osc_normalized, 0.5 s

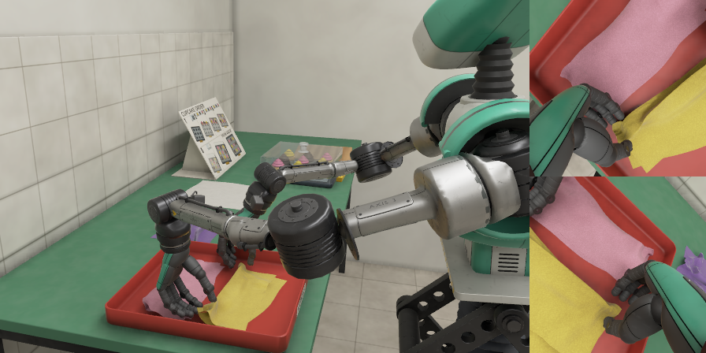R 519 -92 37, -20 2 -98, 98 10 -19, 32, tips 15 23 124, 21 70 125, 4 70 125, -13 70 122, -27 73 109. L 539 105 43, -66 2 -75, -74 16 65, 32, tips 15 -23 124, 21 -70 125, 4 -70 125, -12 -71 122, -28 -72 109. Base. Camera 216 901 585, 23 -93 -30, -97 -25 2

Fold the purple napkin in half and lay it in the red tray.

[0.076, -0.003, 0.187, 0.000, -0.061, 0.030, -0.26, 0.000, -0.106, 0.000, 0.001, 0.105, 0.000, 0.000, 0.110, 0.001, 0.000, 0.104, 0.000, 0.000, 0.098, 0.001, 0.123, 0.001, 0.148, -0.011, -0.232, 0.022, -0.26, 0.000, 0.106, 0.000, 0.000, -0.104, 0.002, -0.002, -0.105, 0.000, 0.000, -0.102, 0.001, 0.006, -0.097, 0.003, 0.000, 0.000, 0.000]
